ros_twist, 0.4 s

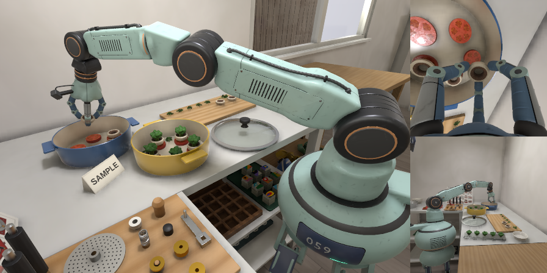R 145 -771 101, 5 -36 -93, -53 -80 28, 39, tips 0 -27 146, 24 14 147, -24 14 146. Base. Camera 481 -28 395, -71 -52 -48, -57 82 -4

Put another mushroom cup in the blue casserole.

twist: {linear: {x: -0.005, y: -0.005, z: -0.023}, angular: {x: 0.00, y: 0.00, z: 0.00}}
gripper: {position: 0.024}
thumb: {thumb_x: 0.000, thumb_y: 0.000, thumb_z: 0.000}
index: {index_x: 0.000, index_y: 0.000, index_z: 0.000}
middle: {middle_x: 0.000, middle_y: 0.000, middle_z: 0.000}
cmd_vel: {linear: {x: 0.000, y: 0.000}, angular: {z: 0.000}}
